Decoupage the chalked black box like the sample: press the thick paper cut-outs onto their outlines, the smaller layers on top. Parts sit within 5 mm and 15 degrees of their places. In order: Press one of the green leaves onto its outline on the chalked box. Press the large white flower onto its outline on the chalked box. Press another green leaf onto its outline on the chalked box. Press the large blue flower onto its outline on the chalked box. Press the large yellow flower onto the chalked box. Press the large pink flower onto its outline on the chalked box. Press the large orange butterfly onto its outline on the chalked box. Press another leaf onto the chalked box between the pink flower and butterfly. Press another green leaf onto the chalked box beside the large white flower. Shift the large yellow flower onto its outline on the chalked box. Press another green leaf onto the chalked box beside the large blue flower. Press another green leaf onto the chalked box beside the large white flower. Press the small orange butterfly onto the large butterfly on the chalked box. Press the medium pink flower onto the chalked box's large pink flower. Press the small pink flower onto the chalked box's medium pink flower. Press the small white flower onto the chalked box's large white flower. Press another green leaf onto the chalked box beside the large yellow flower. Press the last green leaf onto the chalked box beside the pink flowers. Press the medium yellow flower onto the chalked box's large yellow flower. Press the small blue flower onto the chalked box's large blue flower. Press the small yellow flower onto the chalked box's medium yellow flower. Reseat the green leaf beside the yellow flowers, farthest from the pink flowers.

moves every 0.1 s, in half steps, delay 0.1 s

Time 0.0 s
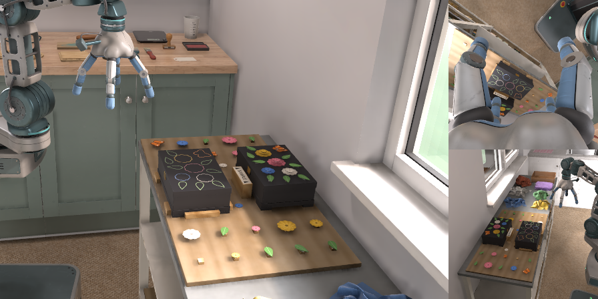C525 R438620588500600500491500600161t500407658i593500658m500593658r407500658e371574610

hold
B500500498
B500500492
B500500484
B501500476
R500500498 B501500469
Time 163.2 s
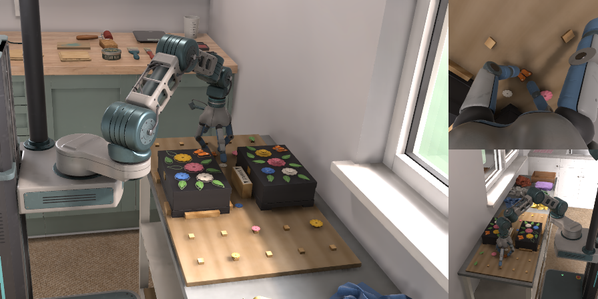C525 R505701685500600500596500528028t500477657i624500638m500524657r376500638e475603627

hold
R500500500
Rt500505500m500495500
hold
Rt500505500
Rt500505500m500495500
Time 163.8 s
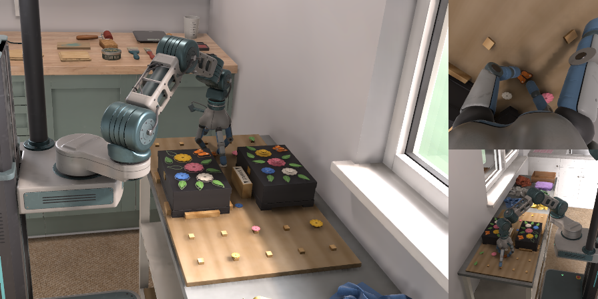C525 R505702685500600500596500529022t500480658i624500638m500521657r376500638e475604627

Rt500505500m500495500
Rt500505500m500495500
Rt500503499m500497499
Rt500506497i497500502m500492496r504500504
Rt500506497i494500505m500491496r507500506
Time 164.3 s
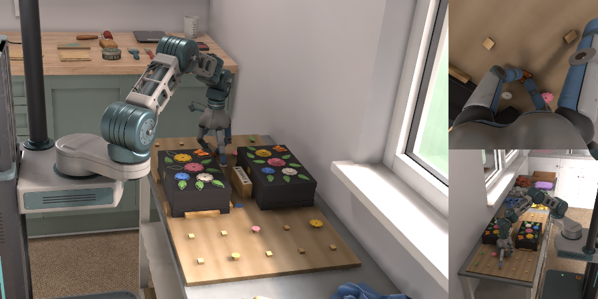C525 R505702685500600501596500529010t500486658i624500638m500516658r376500638e475604627

Ri493500506m500493497
Ri493500505r507500505
Ri493500505r507500505
Ri493500505r507500505
R500498500i493500505r507500505
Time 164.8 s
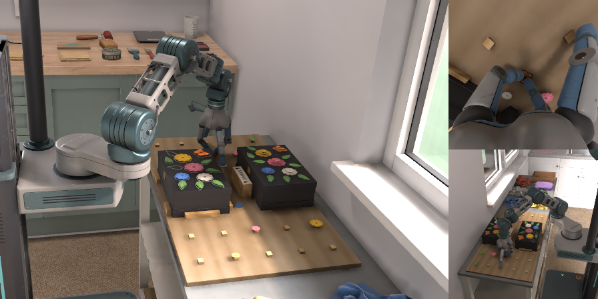C525 R505702685500600501596500529005t500489656i615500645m500513656r385500646e475604627

R500482500t500503499i493500504m500495498r507500505
R500460498500498500500t500502499i493500504r506500503
R498434490500492500500i496500502m500497498r503500502
R494420479500484500500i499500501r501500500
R491418461500480500500i501500500r499500499
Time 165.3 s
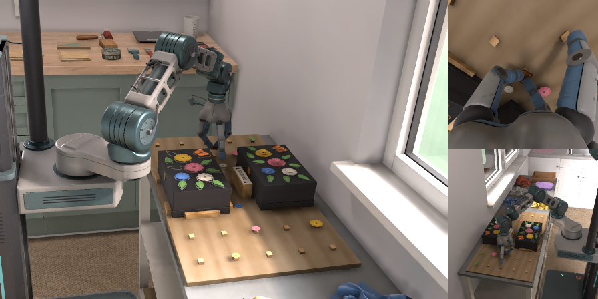C525 R505694684500600501595500531004t500489656i606500651m500512656r394500652e474600625

R487426445498478500500i502500499m500497499r498500499e474464444
R484440432498474502500
R481454422498474502500
R480472416500474500500
R477488413500476500500
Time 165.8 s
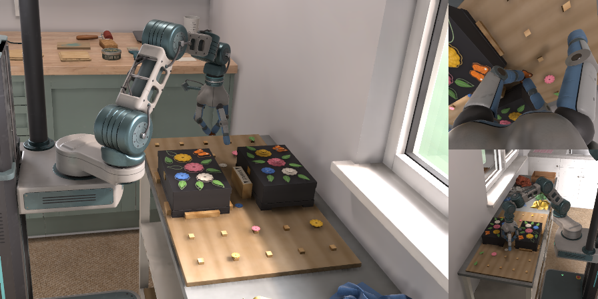C525 R502676668500600500586500551004t500489656i607500650m500512656r392500651e467589609

R479500412498480500500
R482508420498484500500t500501500i501500499r499500499
R485510438498490502500
R489510457
R494508479i501500500
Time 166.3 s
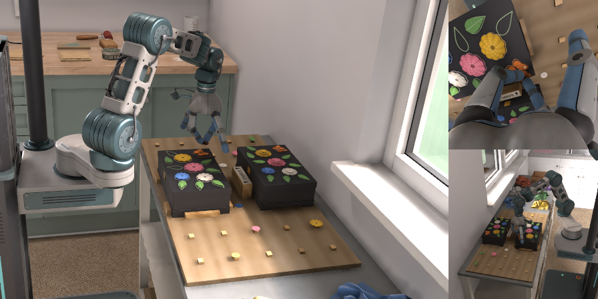C525 R496676647500600501576500565003t500489656i608500650m500511656r392500650e458583592

R498506490
Rm500498499
R500502500
hold
hold
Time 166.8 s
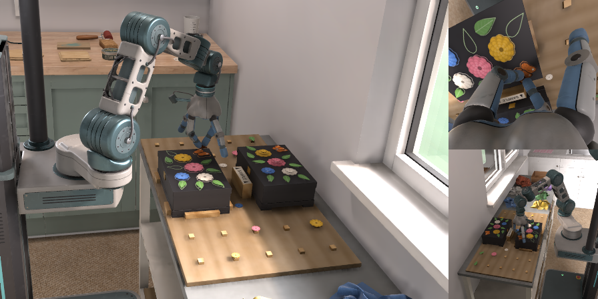C525 R496677644499600500576500565004t500489657i609500650m500511656r391500650e457582591

R502510500500500498500
R502522502
R502524502
R500520500
hold
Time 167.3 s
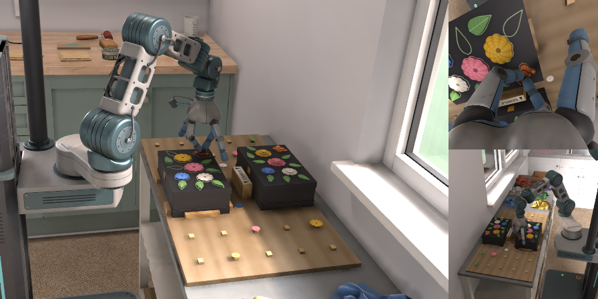C525 R496681644500600500576500565004t500489657i609500650m500511656r391500650e458583592

hold
R500502500
hold
hold
hold
R500504500
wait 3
Ri501500499m500498499r499500499
Rt500499500i503500498m500499499r497500498
Ri504500497r496500497
Ri504500497m500500499r496500497
Rt500498501i506500496m500501501r494500496
Rt500494501i509500493m500505501r493500495
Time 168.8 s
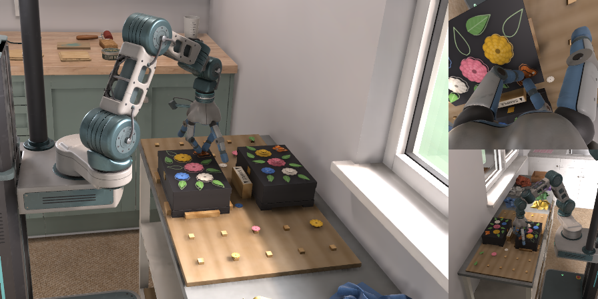C525 R496682644500600500576500565004t500489656i612500647m500512656r388500647e458583592

Rt500492502i510500492m500507502r492500494
Rt500491502m500508502r492500493
Rt500491502m500508502r494500495
Rt500494501i502500498m500506501
Rm500504501
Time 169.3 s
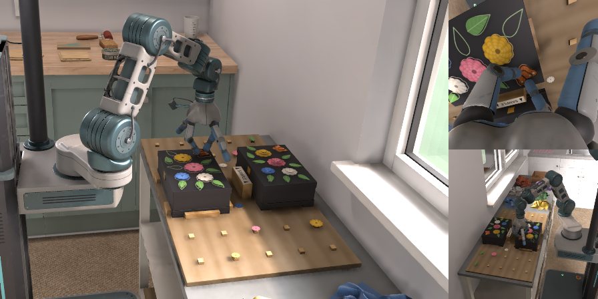C525 R496682644500600500576500565018t500481657i623500639m500518657r378500639e458583592

Rt500497500m500504500
hold
hold
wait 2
R500492502
R503486504t500501500
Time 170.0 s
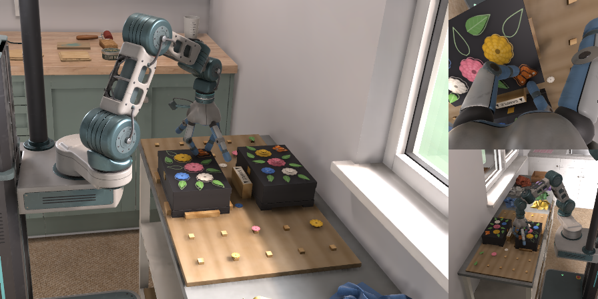C525 R496683644500600500576500565029t500476658i624500638m500524658r376500638e458583592

R512486510502500498500
R519490515503500495500
R519498517
R514506514502500498500
R507512507
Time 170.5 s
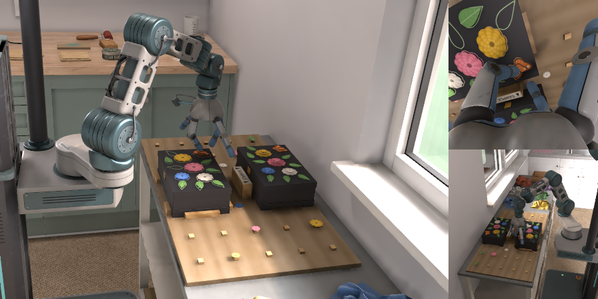C525 R499680647502600501576497565028t500477658i624500638m500524658r376500638e459583593

R502512502
R500508500
Rt500499500
hold
Rt500498501
hold
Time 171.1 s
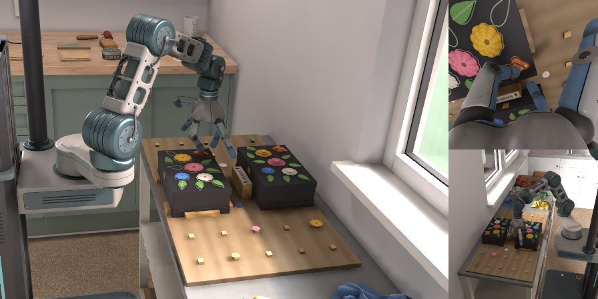C525 R500681648502600501576497565028t500478657i624500638m500524658r376500638e460584595

Rt500498501
R502504500
R505490503502498500500t500497501
R508474513502494500500t500491501m500506500
R525472538500482498500e514510522
R542480566498470498500t500496500e535528553
R552490582498458500500e550530567
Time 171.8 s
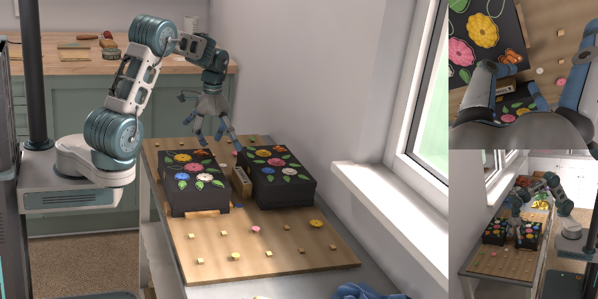C525 R504677653503600502570497572040t500469658i624500638m500528658r376500638e462585596

R555496584498450500500e553532572
R553504584498446500500
R550514583498444500500
R550528581498446500500
R547538575500450500500
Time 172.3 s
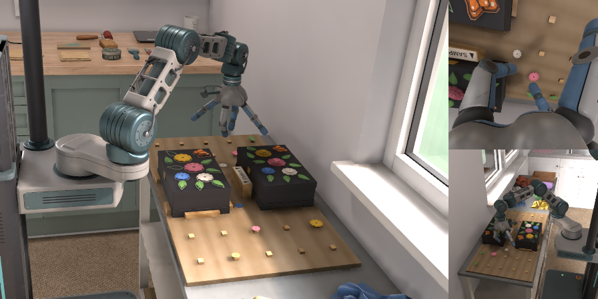C525 R518678676500600500528500596041t500470658i624500638m500530658r376500638e476594616

R541550564500458498500
R533558549500466498500
R521552531500480498500
R511540514502492500500
R503524506
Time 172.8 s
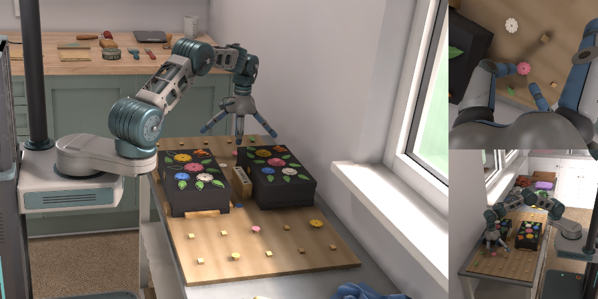C525 R527691689500600499498501600041t500470658i624500638m500530658r376500638e486607633

R500512500502500498500
R500504500
R500500500500500500500
R500500500
hold
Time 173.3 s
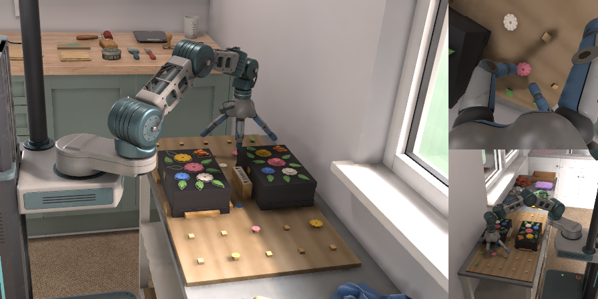C525 R527693690500600500497500600041t500470658i624500638m500530658r376500638e486608633

R500504498
R500524498
R500546498e505524503
R500546500
R500530500
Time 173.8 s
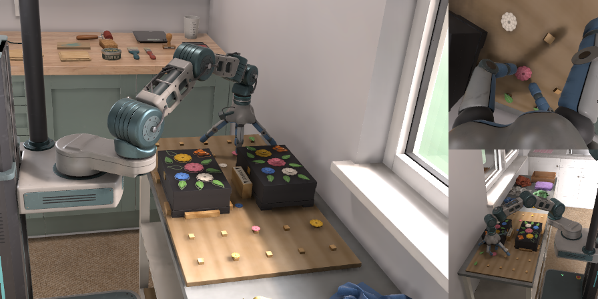C525 R527700689500600500497500600041t500470658i624500638m500530658r376500638e487610634

R502514500
hold
hold
Rt500506500m500495500
hold
Rt500506500m500495500
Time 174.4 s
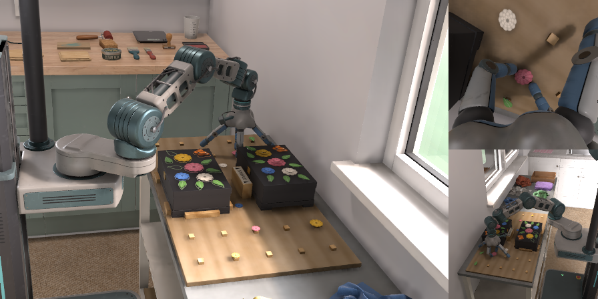C525 R527702690500600500497500600039t500471658i624500638m500529658r376500638e487612634

Rt500506500m500495500
Rt500502499m500497499
Rt500504498i497500503m500493497r503500503
Rt500506497i493500506m500490496r506500505
Rt500507497m500490496r507500506
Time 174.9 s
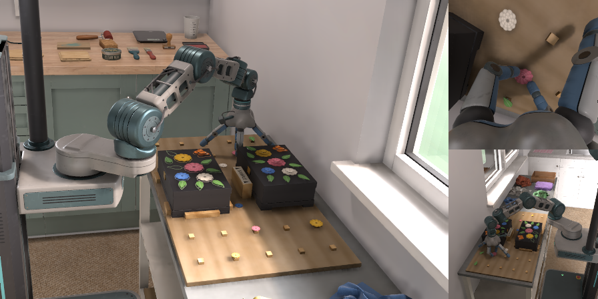C525 R527702690500600500497500600027t500478657i624500638m500523657r376500638e487612634

Ri493500505m500492497r507500506
Rt500504498i493500505r507500505
Ri493500505r507500505
R500498500i493500505r507500505
R498482500t500504499i493500505r507500505
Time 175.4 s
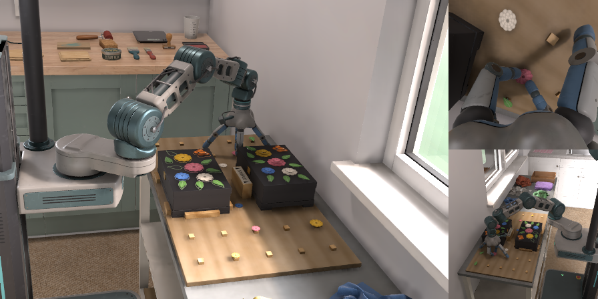C525 R527702689500600500497500600018t500481656i613500646m500519656r387500647e487612634

R498460498i493500504r507500505
R494436487i493500504
R487420470i492500504r502500501
R472414444500502500500i492500504r499500499
R461420423
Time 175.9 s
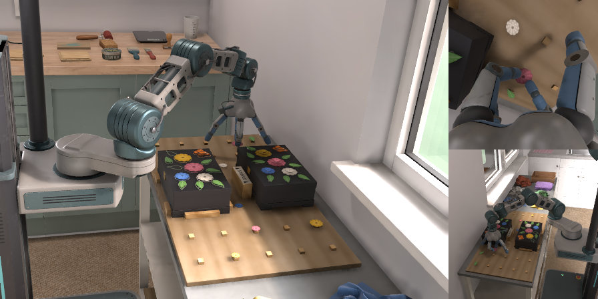C525 R526690686500600500497500600018t500482656i603500653m500519656r395500653e485605630

R454432408500504500500r501500501
R450446399498504502500r504500502
R446462394498504502500r503500502
R445474392498504502500r499500499e437462403
R445488390r501500500
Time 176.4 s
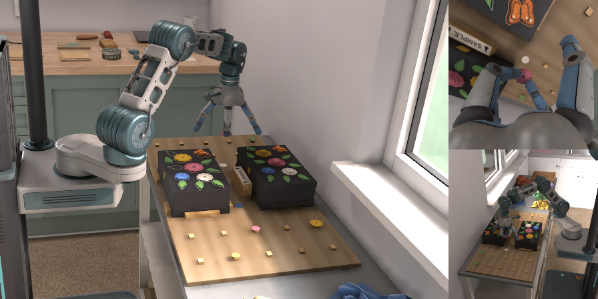C525 R513673662501600501501499600018t500482656i598500656m500519656r397500654e471589606

R442498386498504502500
R443506388
R445510392r504500502
R451514403498502502500
R460516420
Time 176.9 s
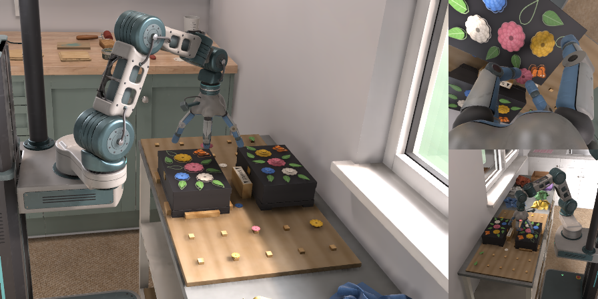C525 R498673633501600500503500600018t500482656i598500656m500519656r398500654e453580583

R472516444r503500501
R483514462500502500500
R491512481
R497508492
R500504498
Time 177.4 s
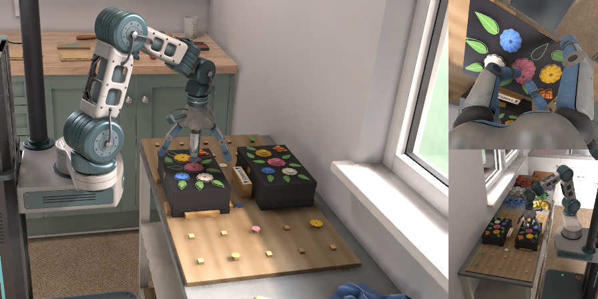C525 R491677619501600500505499600018t500482656i598500656m500519656r402500656e445578574

hold
hold
hold
R500512502
R500524502498500502500
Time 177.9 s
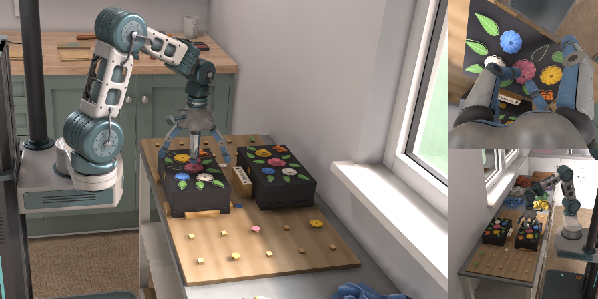C525 R491677618501600500505500600018t500482656i598500656m500519656r403500656e445578574

R500526502
R500520502
R500510500
hold
hold
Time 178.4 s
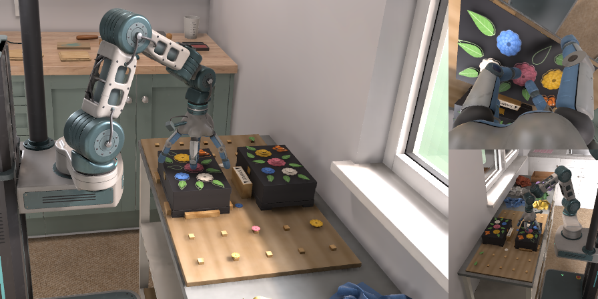C525 R491682619499600499505501600018t500482656i598500656m500519656r402500656e448579577

Rt500502499m500496498
Rt500501499i503500499m500498499r497500499
Rt500501500i506500497m500499500r494500497
Rt500500501i508500496r492500496
Rt500499501i511500494m500500501r489500494
Rt500495501i516500490m500504501r486500491
Rt500494501i516500489m500506501r486500490
Rt500493501i512500491r486500489
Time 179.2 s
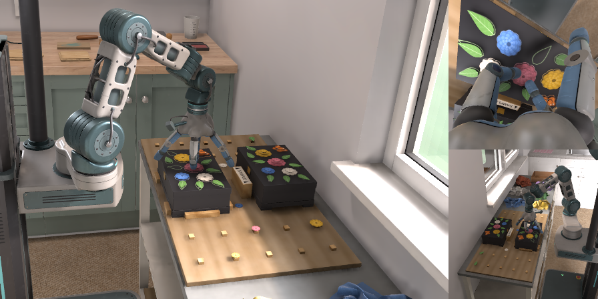C525 R491682619499600500505501600019t500481656i613500647m500519656r388500648e448579577

Rt500493502i508500493m500507503r490500492
Rt500492501i505500495m500509502
Rt500495501m500509502
Rr499500499
Rt500501500m500506501
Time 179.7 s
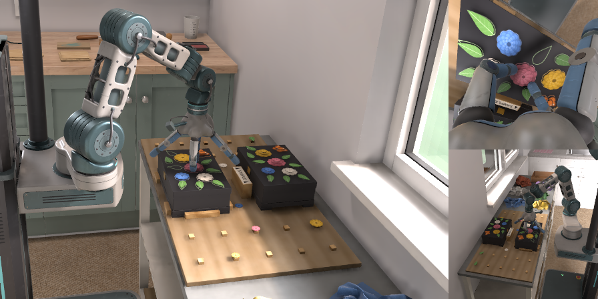C525 R491682618499600500505500600038t500471658i624500639m500528657r376500638e448579577

Rt500499499m500503500
Rm500500499
R500498500
R500492498
R499486494m500499500
R499486480498500500500
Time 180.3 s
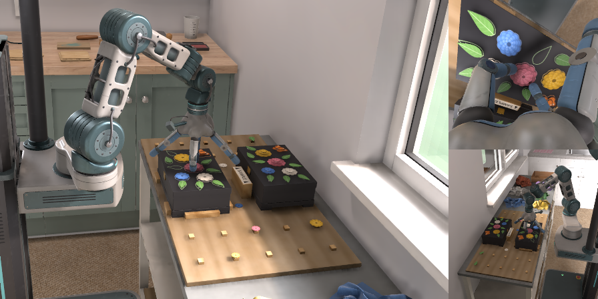C525 R491682618499600500505501600042t500470657i624500638m500531657r376500638e447579576

R499490468496500501500
R499498468496500501500
R500504474496500499500
R500510486
R499514496498500500500
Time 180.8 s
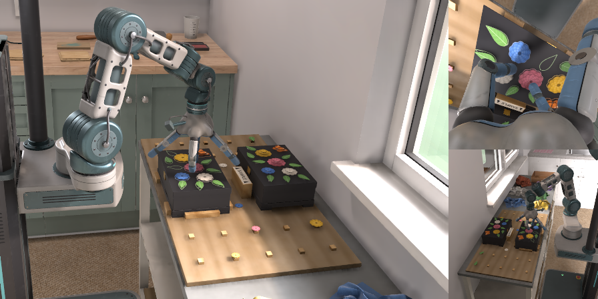C525 R491680612500600497505503600042t500470657i624500638m500530657r376500638e445577573

R500510500
R500506498
hold
hold
R503488493m500502501
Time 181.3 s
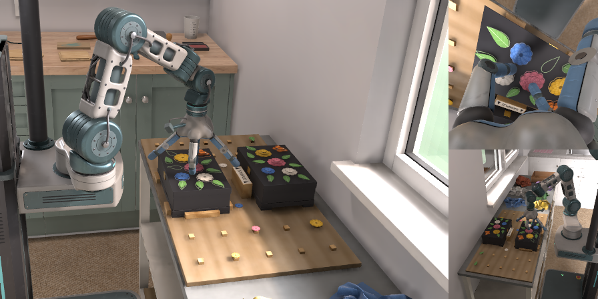C525 R491681611500600497505503600041t500470657i624500638m500529657r376500638e445578574

R512474488t500504500m500498501
R535474470500498500500m500496500
R558482448t500504500m500495500
R572490435500498500500t500504500m500495500
R576494432502498500500t500502500m500498500
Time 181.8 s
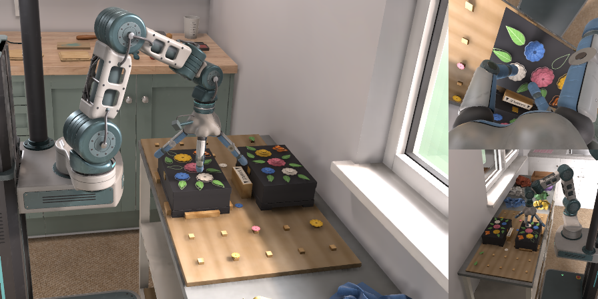C525 R498677605499600497504503600035t500473657i624500638m500527657r376500638e446577571

R576498432502496500500t500503499i499500501m500495498r501500501e534516488
R575502430t500502500i500500499m500498500r499500500e541522489
R576510432500496498500t500503499i499500501m500494498r501500501
R574518433502496498500t500507497i496500504m500489495r506500505
R573528437t500499501i501500500m500501501r501500500
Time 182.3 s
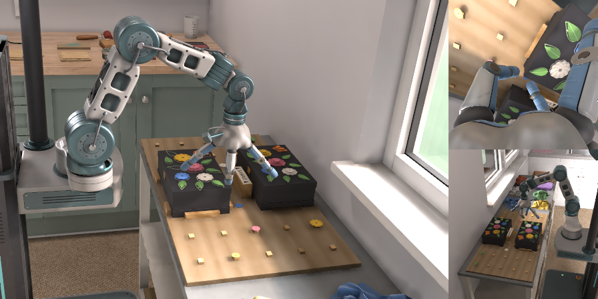C525 R518677586499600498500502600026t500477657i623500638m500522657r376500638e456582568

R569536440502498498500t500501500i499500501m500497499r501500501
R560546447t500504498i498500502m500493497r505500504
R549552455500498498500t500499501i502500498m500504502r498500498
R532546472t500497502i502500498
R516536487r495500496
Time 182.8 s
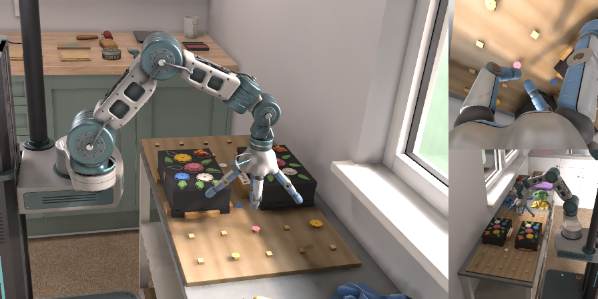C525 R535687571499600500498500600014t500482655i621500641m500514654r381500642e472590564

R506524497
R502514500
hold
hold
hold
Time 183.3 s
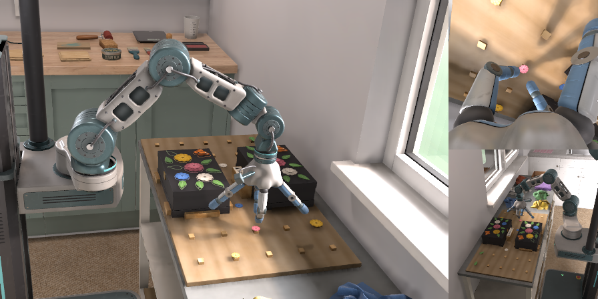C525 R537693569500600500498500600026t500478658i624500638m500522657r376500638e475592564

R498524500500502500500
R496546501500504500500
R498546500e510524498
R500530502e506518499
R498514500
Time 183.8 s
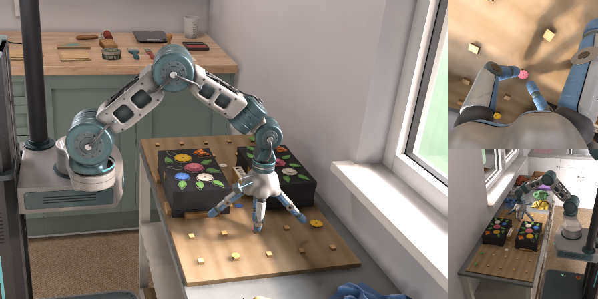C525 R537701569499600500500500600026t500478658i624500638m500522657r376500638e477595564

hold
hold
Rt500505500m500495500
hold
Rt500505500m500495500
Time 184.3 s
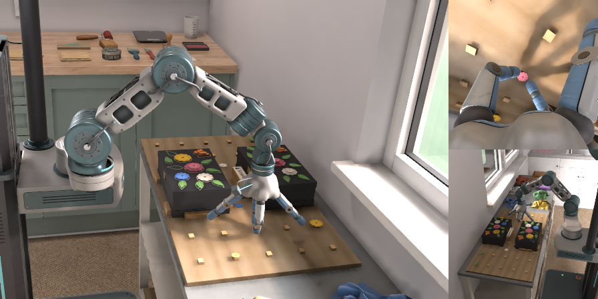C525 R537702569500600500500500600022t500480658i624500638m500520657r376500638e478596564

Rt500505500m500495500
Rt500505500m500495500
Rt500505500m500495500
Rt500506500m500495500
Rt500506500m500495500
